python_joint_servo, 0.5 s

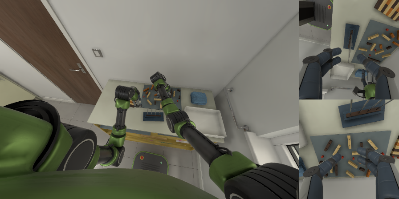R joints -29 40 55 -39 -108 -75, 630 4 218, 0 0 -100, -10 99 0, 34, tips 0 -26 145, 12 25 146, -12 25 146. L joints -1 -2 134 2 -89 -158, 471 173 320, 7 -27 -96, 97 24 0, 35, tips 0 27 146, 12 -25 146, -12 -25 146. Torso joints 841. Base. Camera 103 16 963, 53 11 -84, 21 -98 0
right.servo_j([-0.499, 0.704, 0.951, -0.674, -1.889, -1.314])
right.gripper.move(0.034)
right.move_thumb(0.000, -0.026, 0.145)
right.move_index(0.012, 0.025, 0.146)
right.move_middle(-0.012, 0.025, 0.146)
left.servo_j([-0.021, -0.040, 2.337, 0.036, -1.549, -2.763])
left.gripper.move(0.035)
left.move_thumb(0.000, 0.027, 0.146)
left.move_index(0.012, -0.025, 0.146)
left.move_middle(-0.012, -0.025, 0.146)
torso.move(0.841)
base.move(0.000, 0.000, 0.000)

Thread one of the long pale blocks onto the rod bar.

right.gripper.move(0.035)
right.move_index(0.012, 0.026, 0.147)
right.move_middle(-0.012, 0.026, 0.147)
left.servo_j([-0.021, -0.042, 2.336, 0.036, -1.548, -2.763])
left.move_thumb(0.000, 0.026, 0.146)
left.move_index(0.012, -0.026, 0.146)
left.move_middle(-0.012, -0.026, 0.146)
torso.move(0.824)
